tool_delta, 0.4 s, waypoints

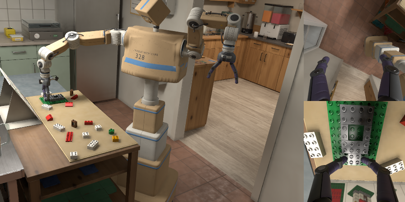R -642 791 1806, 0 100 0, 57 0 -82, 34, tips 0 -26 145, 0 25 146. L 417 447 1463, 0 100 0, -93 0 36, 126, tips 0 75 146, 0 -74 147. Base. Camera 831, 3 38 92, 100 -9 0

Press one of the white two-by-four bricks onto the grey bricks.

R497521471500500461520t500491501i500511500 L499500500500500500500 B500500500
